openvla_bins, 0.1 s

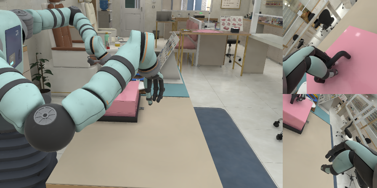R 36 17 762, -2 94 35, 54 -29 79, 19, tips 13 24 105, 18 55 105, 3 55 105. L -109 -36 1109, -2 93 36, -100 -4 4, 11, tips 13 -28 105, 18 -52 105, 3 -52 105. Base. Camera 466, 2 -94 -35

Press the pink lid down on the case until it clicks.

128 128 128 128 128 128 61 128 128 128 128 128 128 128 128 128 128 128 128 128 128 128 6 128 127 128 128 129 128 128 129 128 128 128 128
